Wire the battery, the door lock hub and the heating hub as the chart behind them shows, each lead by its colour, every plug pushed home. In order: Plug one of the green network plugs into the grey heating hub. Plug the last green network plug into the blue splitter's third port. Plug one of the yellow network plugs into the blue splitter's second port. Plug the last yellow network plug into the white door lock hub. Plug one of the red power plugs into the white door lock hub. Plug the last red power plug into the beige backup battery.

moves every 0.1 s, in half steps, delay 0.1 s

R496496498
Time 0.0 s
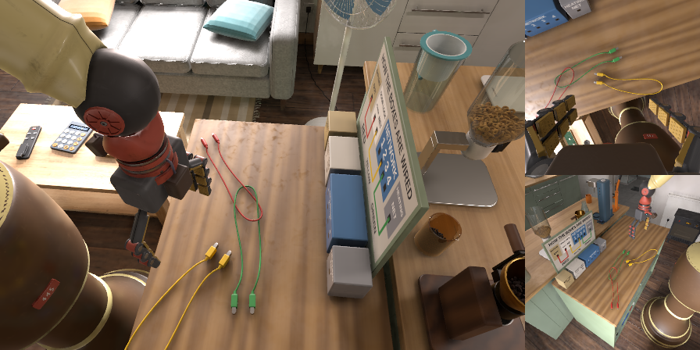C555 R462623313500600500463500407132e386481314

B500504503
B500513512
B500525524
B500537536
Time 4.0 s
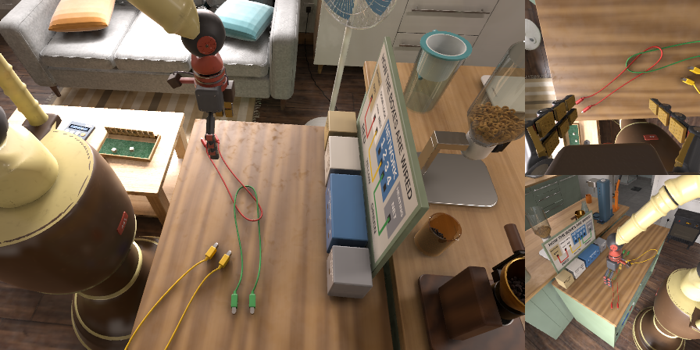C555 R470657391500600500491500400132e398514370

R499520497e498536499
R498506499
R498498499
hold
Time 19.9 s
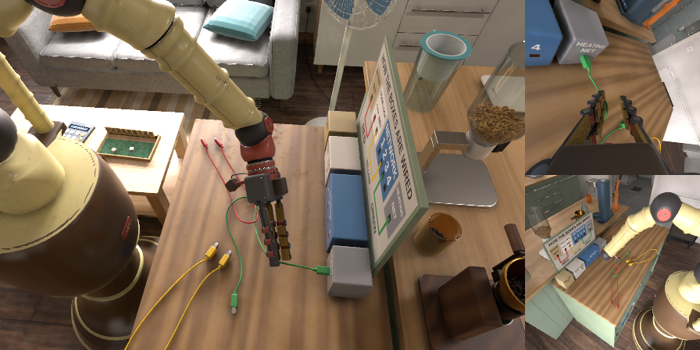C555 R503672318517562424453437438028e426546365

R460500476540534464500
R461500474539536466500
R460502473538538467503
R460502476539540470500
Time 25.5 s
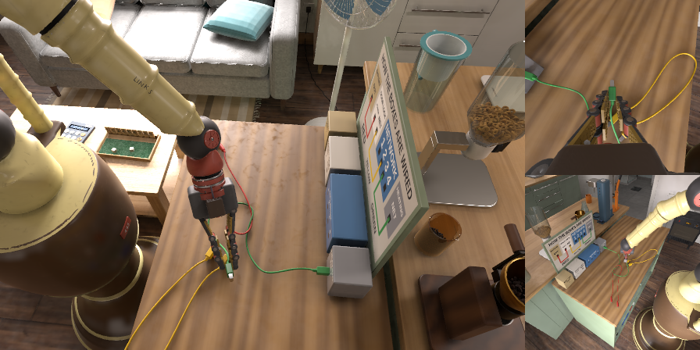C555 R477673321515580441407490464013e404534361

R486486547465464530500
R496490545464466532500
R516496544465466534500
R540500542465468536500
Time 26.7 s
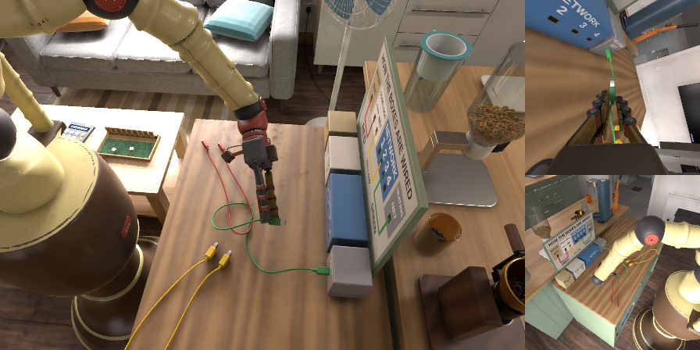C555 R504675348516533407483408465013e439568391

R565516518471490523500
R556520508475494515500
R547520499479496506500
R538518496483498498500
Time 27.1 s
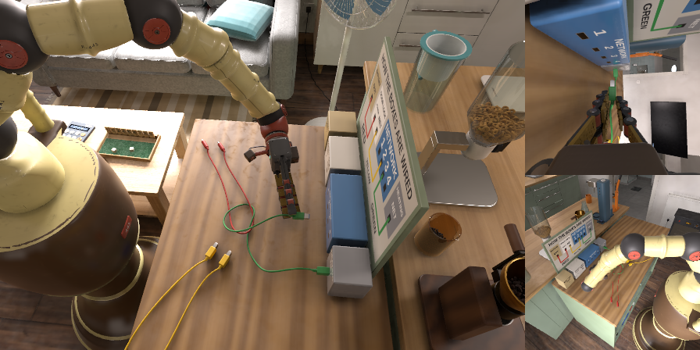C555 R518679352516516403500401484013e448585395

R525514494488498497500
R513508495493498496500
R506500496
R499496497500500500500
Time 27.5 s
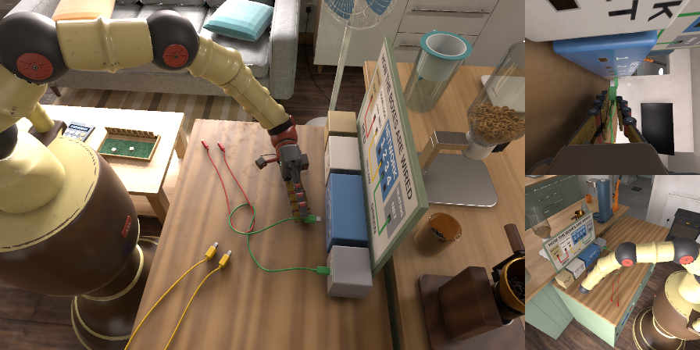C555 R523682351517508402499400492013e451593395

hold
hold
R499498497
hold
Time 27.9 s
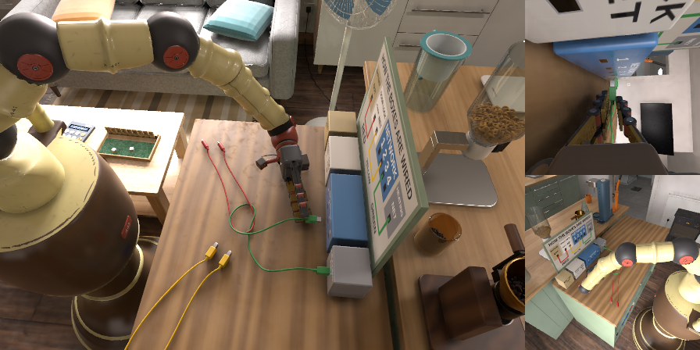C555 R523682351517508402499400491013e451593395

hold
R498496495
hold
hold
hold
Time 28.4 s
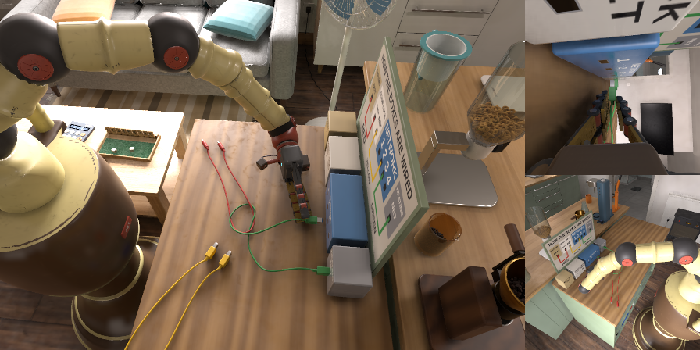C555 R523682351517508402499400491013e451593395

R498496499
R503496499
R507498499
R509498500
R509496500
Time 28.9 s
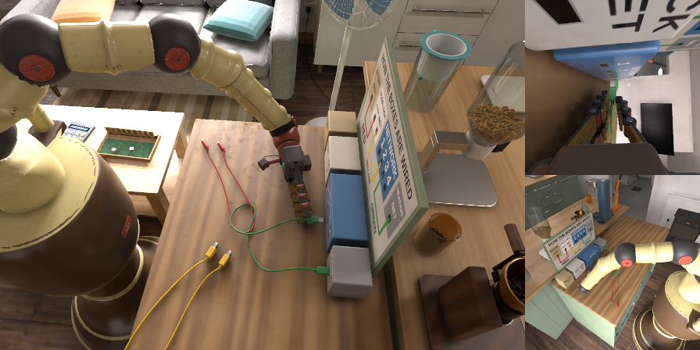C555 R524682351517508402499400491013e451594395

R510494498
R509496495
R509496495
R508496497
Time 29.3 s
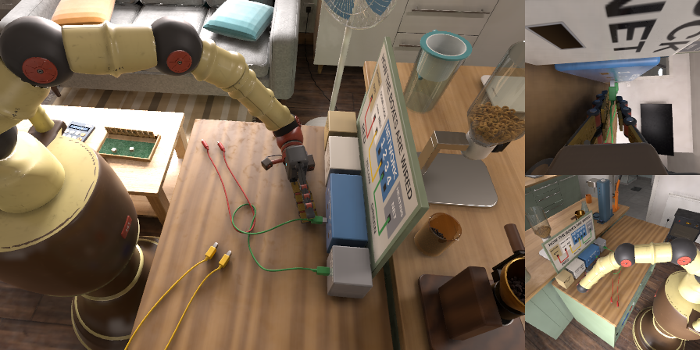C555 R527682351517508402499400491013e452595394

R510496498
R511496496
R512496497
R512496497
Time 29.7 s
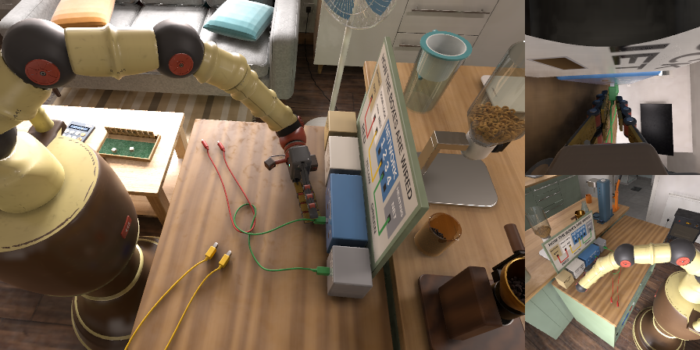C555 R528682351516508402499400492013e453596394

R515496496
R518496495
R518496495
R518496495
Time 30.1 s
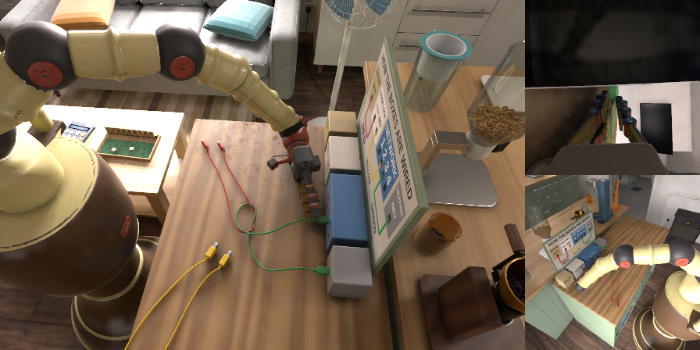C555 R530682351515508401499400492013e454598394

R522496495
R499496497
R499498497501496498500
hold
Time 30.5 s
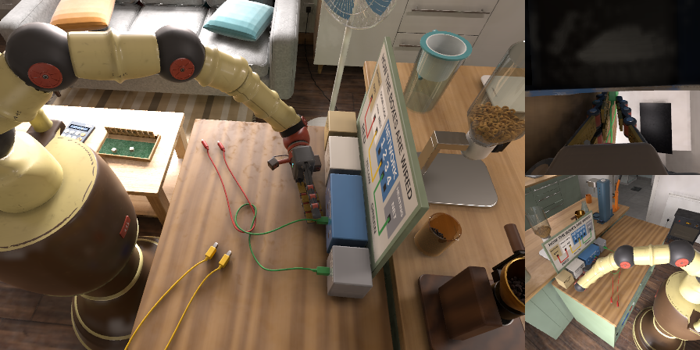C555 R530682351516508402499400492013e454598394

hold
R499496497
hold
R499496497502496501500
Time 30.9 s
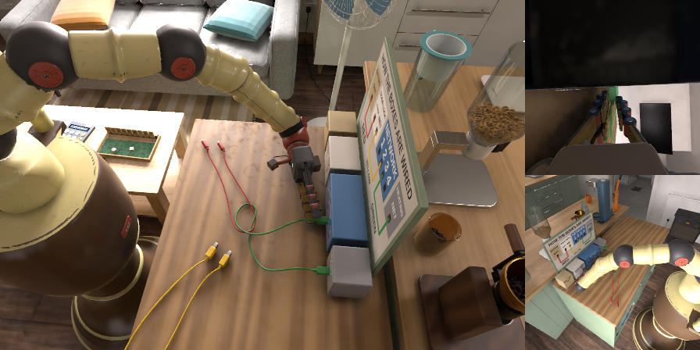C555 R530682351516508402499400492013e454598394

R496496498
hold
R496496500
hold
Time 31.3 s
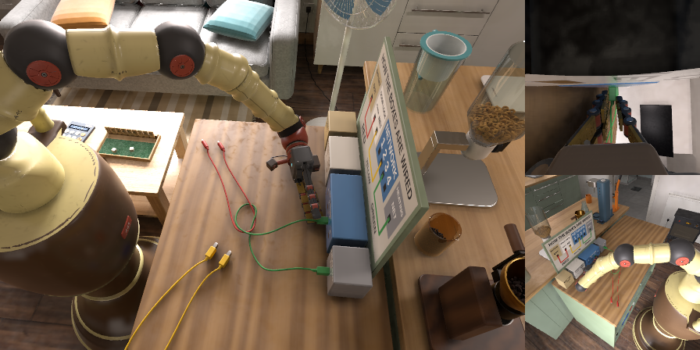C555 R530682350517508402499400492013e453596394

hold
R496496500501500498514
R496496500501500498511
hold
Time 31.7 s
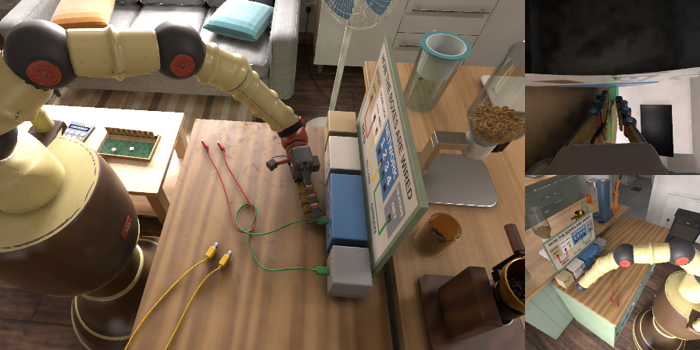C555 R530682350517508402499400491013e453596394

hold
hold
hold
hold
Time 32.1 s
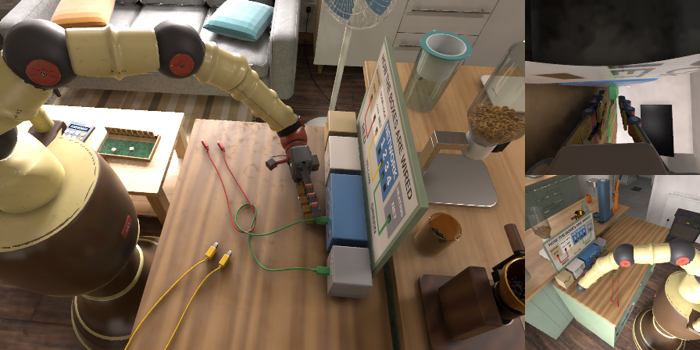C555 R529682351517508402499400491024e453596394

hold
R496496500
R495494506
R486488515506500501500
R473476523514500503500
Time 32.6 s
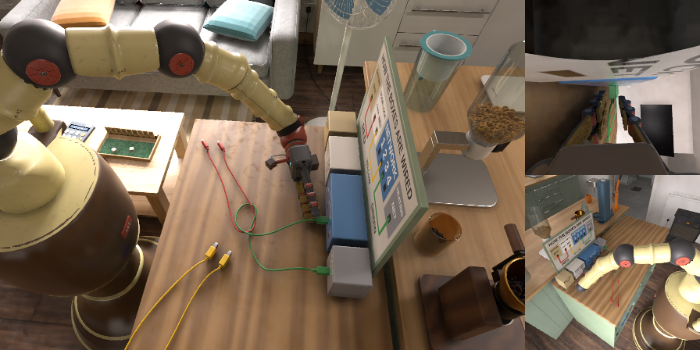C555 R528682352517510402499400490024e452595395

R456460521526500506500
R439448515539500510500
R433448501550498516500
R430458484554496522500
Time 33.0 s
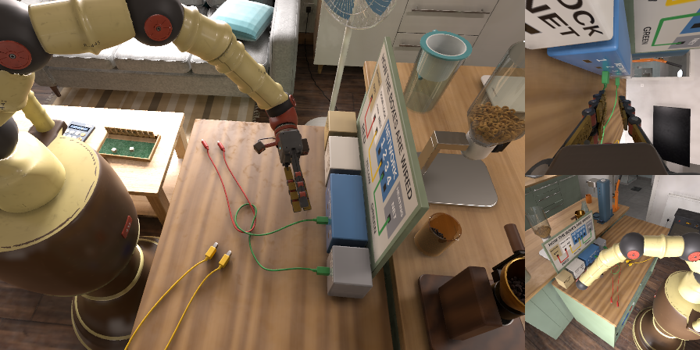C555 R518673356517534408506406466024e442569393

R432476467555492529504
R436490458554486531500
R441498453554482531500
R441500449554480531500
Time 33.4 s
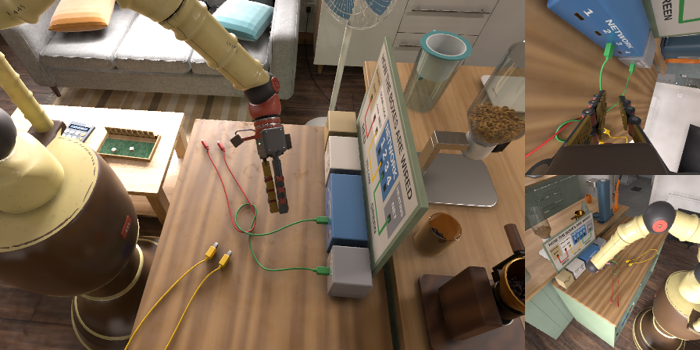C555 R505671348515568428529428437024e427545378

R441500449553478528505
R441500449554476526500
R443500452551474523497
R450500453548474517500
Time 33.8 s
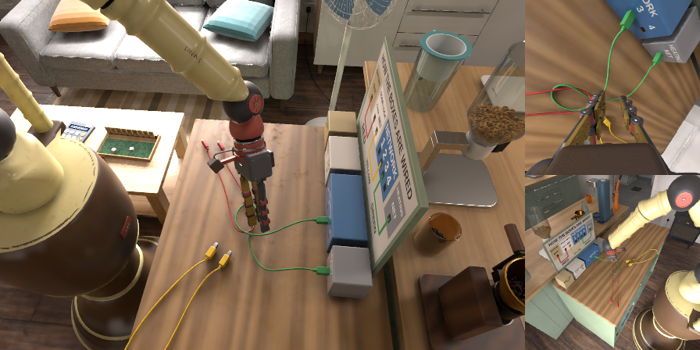C555 R493672338510591460552461424029e415531362

R452502457545476513500
R454502457543478512500
R454504457541478511500
R453508455542476509500
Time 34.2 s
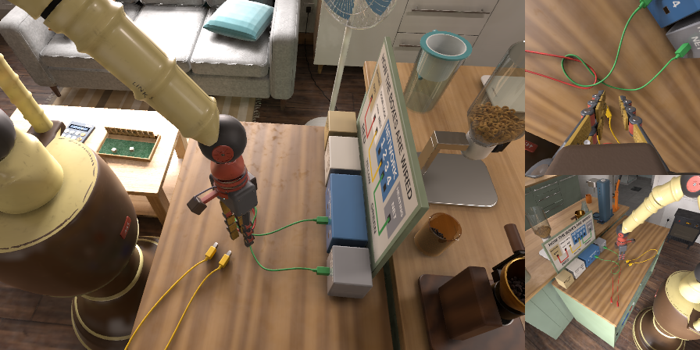C555 R484673329506599491567489426026e411525348

R450514456544474506500
R453520459543474503500
R459526465539478501505
R469526472530482502500
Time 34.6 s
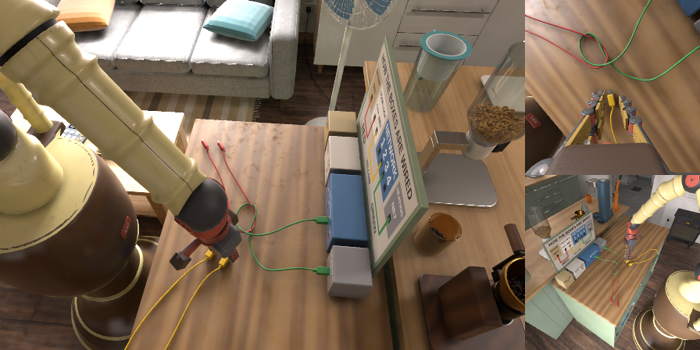C555 R475677321502598521578511439026e411529334

R479520483520488501500
R487510494509494500500
R491502500503498499504
R495498502500500500496
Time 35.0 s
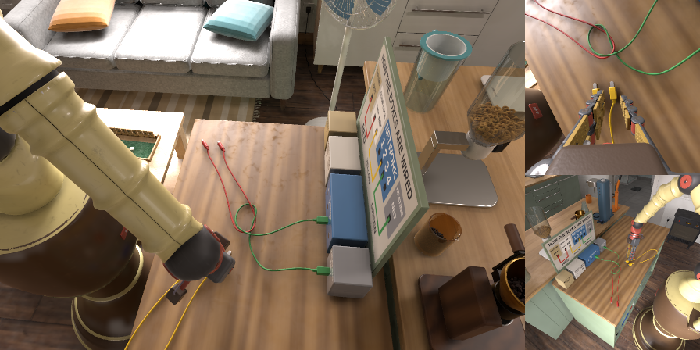C555 R472680318501595531582517445031e413532328

hold
hold
hold
hold
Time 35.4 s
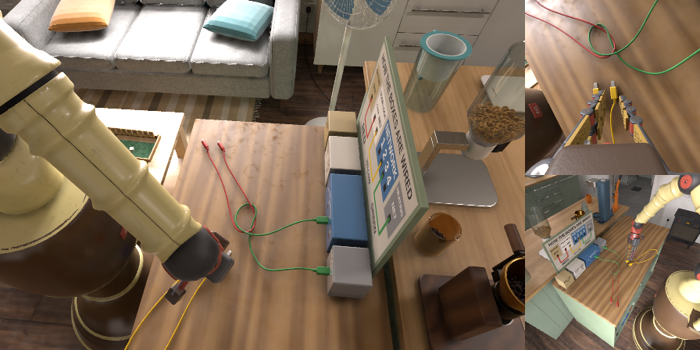C555 R472680318501595531581517445027e413532328

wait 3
R497498505
hold
hold
R497496501
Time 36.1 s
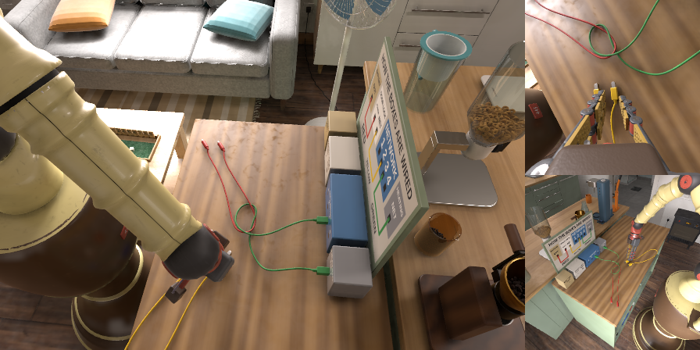C555 R472680319501595531581517445027e413532328

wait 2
R497498501500506500500
R495502502500514500503
R493506501500520500503
R495510502500518500503
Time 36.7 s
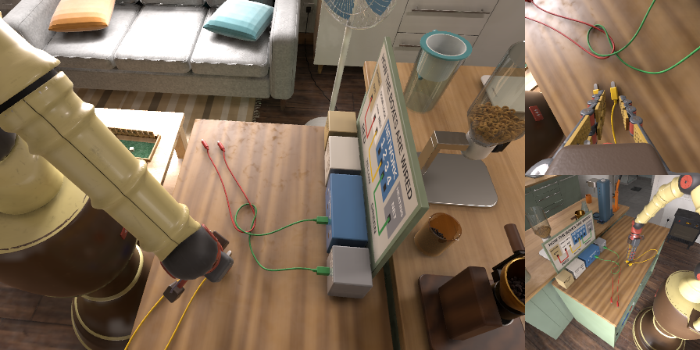C555 R471681319502595531578518440027e413532328

R497514501500512500503
R497520501500504500503
R499518502499500497496
R499512502
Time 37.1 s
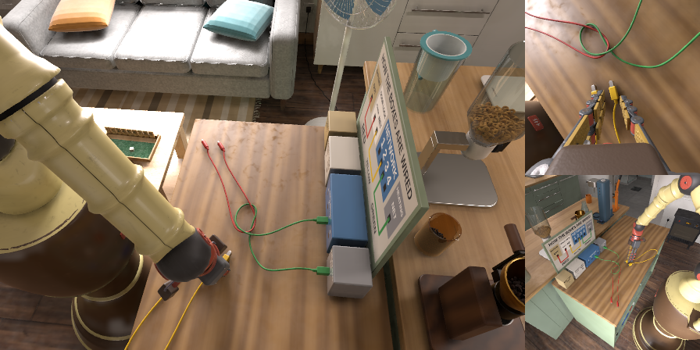C555 R471685319504595531573518434030e414534327

R497502501500500500500
R497498501500500500505
hold
R499498502500500500474
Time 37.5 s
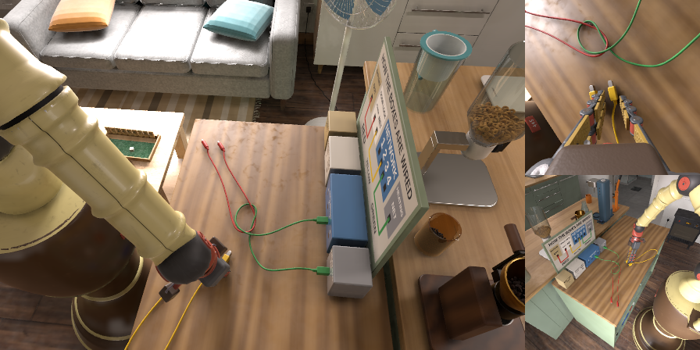C555 R471686319505595531574517435026e414535327

Re517492493
hold
hold
hold
